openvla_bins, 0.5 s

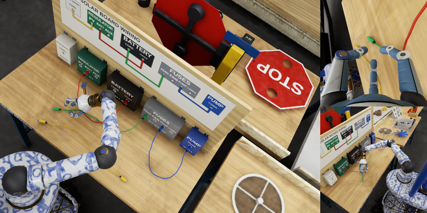R -463 2 1578, -85 18 49, 51 47 72, 34, tips 0 -25 147, 22 13 147, -22 13 146. Base. Camera 1523, 21 -46 -86

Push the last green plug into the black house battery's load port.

116 130 136 132 123 117 62 128 128 128 128 128 128 128 128 128 128 128 128
